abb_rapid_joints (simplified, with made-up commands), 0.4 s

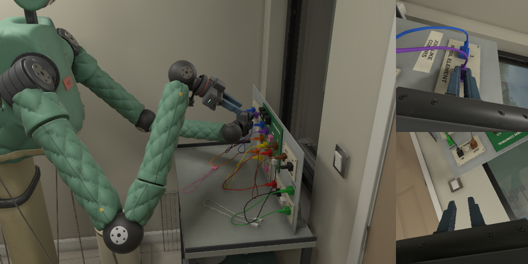R joints 33 33 -12 133 22 -101 45, 737 -300 510, 83 -4 -56, 17 97 19, 24. L joints 35 17 -46 86 -55 -96 -10, 910 222 245, 59 81 0, 0 0 100, 9. Torso joints 914. Base. Camera 501 -1434 983, 8 90 -44, 99 -10 -2
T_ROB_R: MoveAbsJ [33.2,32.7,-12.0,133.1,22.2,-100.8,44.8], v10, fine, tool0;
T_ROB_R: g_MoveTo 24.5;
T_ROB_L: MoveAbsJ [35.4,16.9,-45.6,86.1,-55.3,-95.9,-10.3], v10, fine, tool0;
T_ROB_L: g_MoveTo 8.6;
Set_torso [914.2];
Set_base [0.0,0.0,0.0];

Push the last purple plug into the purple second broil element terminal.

T_ROB_R: MoveAbsJ [32.8,32.3,-12.7,133.0,22.1,-100.5,44.7], v30, fine, tool0;
T_ROB_L: MoveAbsJ [35.5,16.7,-45.6,86.0,-55.4,-96.3,-10.4], v10, fine, tool0;
T_ROB_L: g_MoveTo 23.6;
